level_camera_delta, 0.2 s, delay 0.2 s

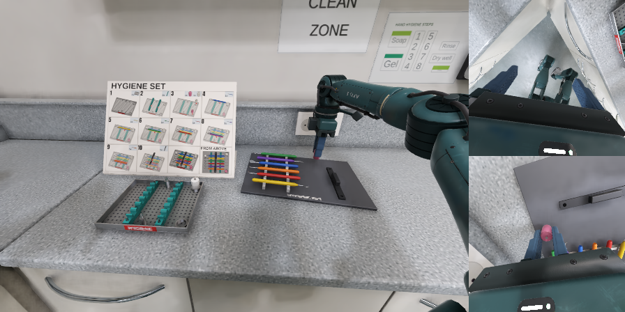R 281 287 577, 0 100 0, -20 0 -98, 21. L -321 174 82, 0 100 0, 80 0 60, 110. Base. Head -19 28. Camera 1218, 0 47 88, 100 0 0

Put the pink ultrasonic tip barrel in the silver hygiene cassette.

R446462463500498500479 L500500500 B500500500
